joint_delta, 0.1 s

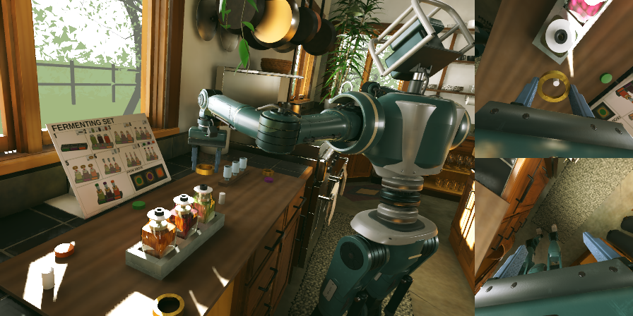R joints 103 55 -85 122 -75 99 -111, 364 -202 254, 0 0 -100, 0 -100 0, 110. L joints 95 112 -89 107 -90 95 149, 252 569 176, 1 0 -100, 45 89 0, 58. Torso joints 501. Base. Camera -576 888 476, 85 -44 -28, -43 -90 11

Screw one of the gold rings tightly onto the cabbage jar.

R498500499501497498500500 L501580516505499522518492 T502 B500500500
